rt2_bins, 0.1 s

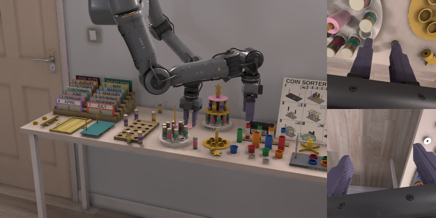R 483 -87 286, 0 0 -100, 0 100 0, 94. L 256 252 112, -2 1 -100, 95 -31 -3, 29. Base. Camera 309 -1625 824, -9 94 -32, 100 9 -1

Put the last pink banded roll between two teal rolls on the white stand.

0 128 128 128 128 128 128 0 133 119 125 126 127 118 176 128 128 128
